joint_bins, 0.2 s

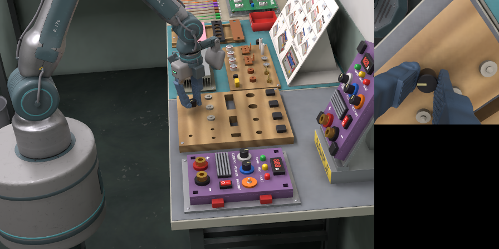R joints -2 23 119 0 36 77, 498 17 854, 4 0 -100, 96 27 4, 22. Torso joints 87. Base. Camera 2 -1546 1827, 24 81 -54, 94 -33 -7

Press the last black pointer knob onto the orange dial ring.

146 124 127 131 133 65 36 128 128 128 128
